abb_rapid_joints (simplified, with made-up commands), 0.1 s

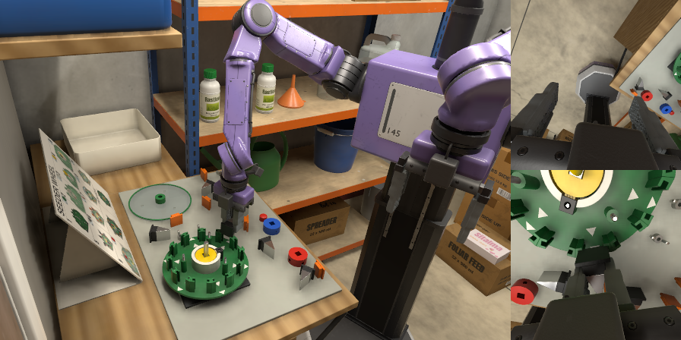R joints 133 39 8 114 -58 -41 43, 429 -327 101, 0 0 -100, 11 -99 0, 24. L joints 156 -2 18 83 20 -87 44, 525 124 422, 0 0 -100, 0 -100 0, 94. Torso joints 829. Base. Camera 1067 184 770, -70 -49 -52, -61 79 7
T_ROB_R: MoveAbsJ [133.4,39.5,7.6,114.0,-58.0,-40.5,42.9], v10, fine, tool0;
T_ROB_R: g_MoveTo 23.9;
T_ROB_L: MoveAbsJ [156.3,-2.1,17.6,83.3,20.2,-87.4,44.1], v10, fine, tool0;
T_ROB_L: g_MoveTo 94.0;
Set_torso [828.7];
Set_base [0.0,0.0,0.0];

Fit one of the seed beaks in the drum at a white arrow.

T_ROB_R: MoveAbsJ [131.3,39.0,7.9,113.1,-59.0,-39.0,43.0], v100, fine, tool0;
T_ROB_R: g_MoveTo 0.0;
Set_base [0.2,0.0,0.0];
